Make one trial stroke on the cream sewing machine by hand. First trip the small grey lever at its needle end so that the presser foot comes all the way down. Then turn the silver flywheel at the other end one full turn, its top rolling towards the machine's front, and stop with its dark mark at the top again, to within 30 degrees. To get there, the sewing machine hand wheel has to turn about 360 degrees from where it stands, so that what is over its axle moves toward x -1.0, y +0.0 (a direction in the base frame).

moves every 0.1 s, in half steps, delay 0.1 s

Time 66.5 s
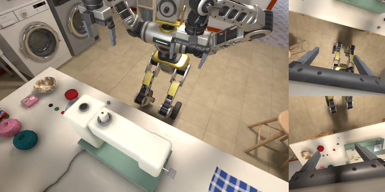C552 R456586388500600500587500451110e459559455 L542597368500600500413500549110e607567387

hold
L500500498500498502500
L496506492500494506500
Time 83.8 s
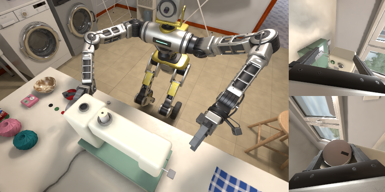C552 R432623328510454412473584453088e425620442 L542629292436535431470407481110e620582381

hold
R498500500502500500500
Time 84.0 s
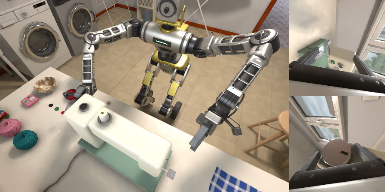C552 R432624328510454412473584453110e425620442 L542629292436535431470407481110e620582381

R498500498514500493500e493480510
R496502498531500484500
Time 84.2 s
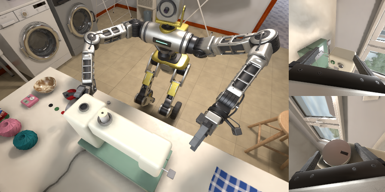C552 R432624328510454412473584453110e425620442 L542629292436535431470407481110e620582381

R498502498550500471500e484440535
R498506498562500463500
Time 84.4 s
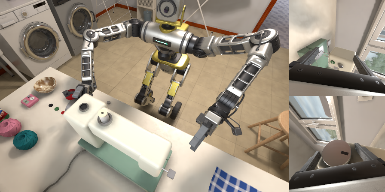C552 R432624327508463407478590463110e423616445 L542629292436535431470407481110e620582381

R502506498570500460500
R502510500572500458500
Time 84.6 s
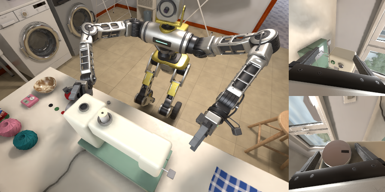C552 R431624327504484401491598484110e422608449 L542629292436535431470407481110e620582381

R504508502572498458500
R502508502570500460500
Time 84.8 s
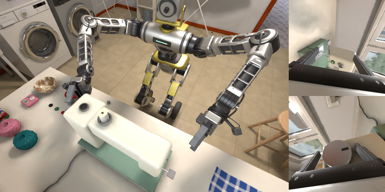C552 R431625327503511401506599511110e424598450 L542629292436535431470407481110e620582381

R500506502568500460500e552452465
R502506502568500462500
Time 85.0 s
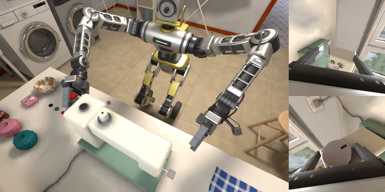C552 R432626327507535407521591536110e429589449 L542629292436535431470407481110e620582381

R502506504560500467500e539516440
R506504504548500473500
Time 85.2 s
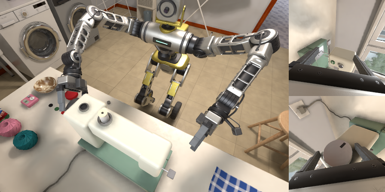C552 R431626327514556418533575557110e435587443 L542629292436535431470407481110e620582381

R500506506529500484500
R500504502512500495500
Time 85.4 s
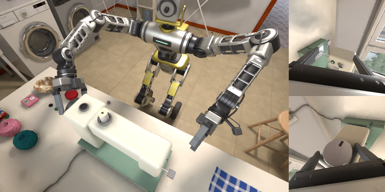C552 R432626328521568429540560569110e439591436 L542629292436535431470407481110e620582381

hold
hold
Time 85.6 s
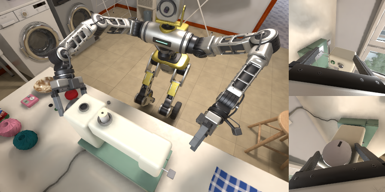C552 R432627328523571433542555572110e440592434 L542629292436535431470407481110e620582381

R498500500500500500460
R500500500500500500460
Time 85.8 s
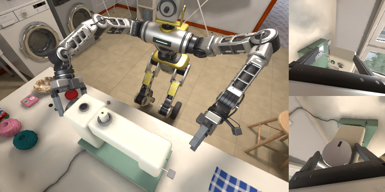C552 R432627328522571433542555572110e441592434 L542629292436535431470407481110e620582381

R500500500500500500464
hold
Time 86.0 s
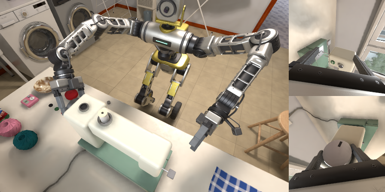C552 R432627328522571433542555573084e441592434 L542629292436535431470407481110e620582381

R500500500498500500500
R498500500488500507500e475498525
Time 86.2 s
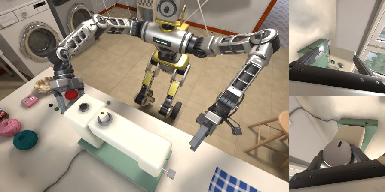C552 R432627328522571433542555573084e441592434 L542629292436535431470407481110e620582381

R498500498473500517500
R496500496455500526500e446490565
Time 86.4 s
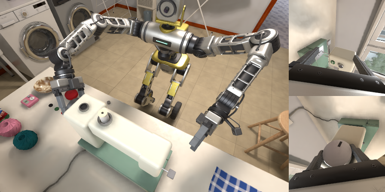C552 R432627328521569431541558570084e439592436 L542629292436535431470407481110e620582381

R496498496442500533500
R496496496434500538500
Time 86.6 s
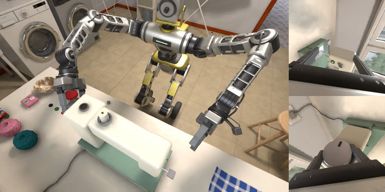C552 R432626328515559421535572560084e433590443 L542629292436534431470406481110e620582381

R498496496430498540500
R500496498430498540500e473540509
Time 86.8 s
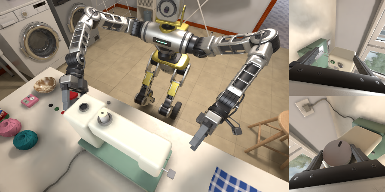C552 R432626327508539408523589540084e429590448 L542629292436534431470407481110e620582381

R502496498432498540500e462586500
R500496498432500540500e462620492
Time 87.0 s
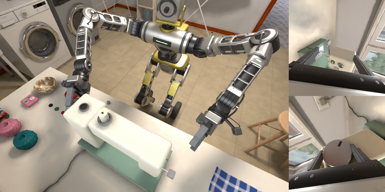C552 R432625327504514401508599514084e427593450 L542629292436535431470407481110e620582381

R498496500430502540500
R500496500438502537500
